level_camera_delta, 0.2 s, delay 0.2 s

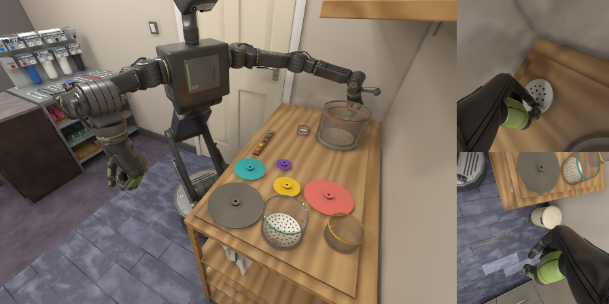R -283 380 358, -57 79 -21, 80 59 5, 4, tips 16 33 124, 16 60 125, 7 44 74, -10 40 66, -22 39 59. L 648 579 1006, -19 97 -14, -78 -23 -58, 0, tips 15 -40 124, 16 -53 125, 7 -44 65, -10 -41 58, -21 -40 53. Base. Camera 635, -2 62 78, 100 3 0

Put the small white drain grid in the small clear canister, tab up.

R500500500500500500499t500500500i500500500m500500500r500500500l501500499 L497422496500500500500t500493498i501508497m500499499r500499499l500499500 B500500500
